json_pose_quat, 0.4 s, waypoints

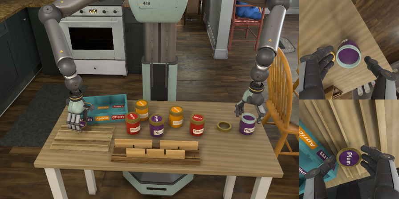R 493 -360 856, 4 -1 -100, 96 -27 4, 62, tips 0 -41 145, 23 37 147, 0 39 147, -23 38 147. L 436 458 898, -1 0 -100, 67 74 -1, 80, tips 0 49 145, 23 -48 147, 0 -48 146, -23 -48 147. Base. Camera 1536 79 1703, -83 -8 -55, -8 100 -2
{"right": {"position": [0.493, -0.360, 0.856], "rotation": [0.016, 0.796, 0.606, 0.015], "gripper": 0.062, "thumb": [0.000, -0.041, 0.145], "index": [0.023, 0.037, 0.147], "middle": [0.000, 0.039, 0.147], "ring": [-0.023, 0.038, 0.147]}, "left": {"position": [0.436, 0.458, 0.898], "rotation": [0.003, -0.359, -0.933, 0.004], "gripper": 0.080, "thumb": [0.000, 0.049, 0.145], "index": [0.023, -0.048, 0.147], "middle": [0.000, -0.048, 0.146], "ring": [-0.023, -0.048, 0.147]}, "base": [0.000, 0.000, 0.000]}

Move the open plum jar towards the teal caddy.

{"right": {"position": [0.493, -0.360, 0.857], "gripper": 0.060, "thumb": [0.000, -0.040, 0.145], "middle": [0.000, 0.038, 0.146], "ring": [-0.023, 0.037, 0.147]}, "left": {"position": [0.436, 0.458, 0.894], "rotation": [0.002, -0.360, -0.933, 0.003], "gripper": 0.045, "thumb": [0.000, 0.038, 0.145], "index": [0.023, -0.030, 0.147], "middle": [0.000, -0.030, 0.146], "ring": [-0.023, -0.030, 0.147]}}
